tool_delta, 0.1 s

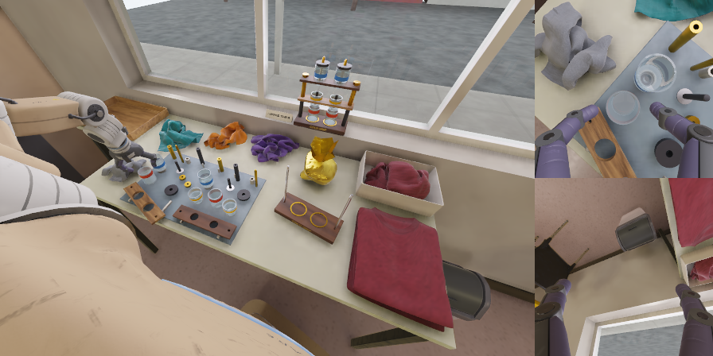R 604 257 21, 32 91 26, -63 0 77, 126, tips 0 -74 146, 0 74 147. L -474 541 542, -12 94 32, 93 0 36, 64, tips 0 41 146, 0 -40 146. Base. Head 36 48. Camera 628, 0 74 67, 100 0 0

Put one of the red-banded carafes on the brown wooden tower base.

R500500500500500500500 L494499520500501500493t500494500i500506500 B500500500 E500500
